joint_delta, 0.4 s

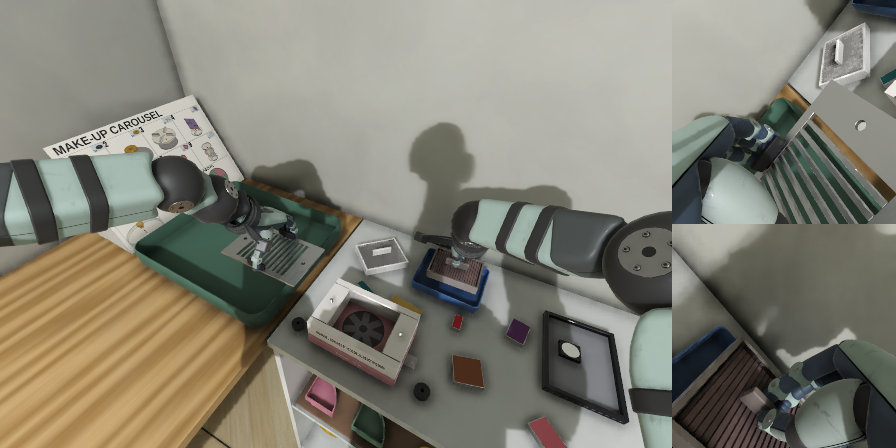R joints 120 6 29 75 43 -2 3, 659 -186 70, 3 -2 -100, 92 -39 4, 0, tips 13 33 104, 20 45 106, 7 46 105, -8 36 47. L joints 137 39 42 103 37 -6 -46, 560 194 154, 0 1 -100, -93 37 0, 81, tips 12 19 99, 18 -94 101, 4 -94 103, -10 -94 100. Torso joints 650. Base. Camera 140 13 593, 75 11 -65, 15 -99 0

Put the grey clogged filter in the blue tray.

R494500498522498538517499t503521490i497488495m498489494r500500500 L500500500500500500500500t498483505i500513504m500508501r500503501 B500500500
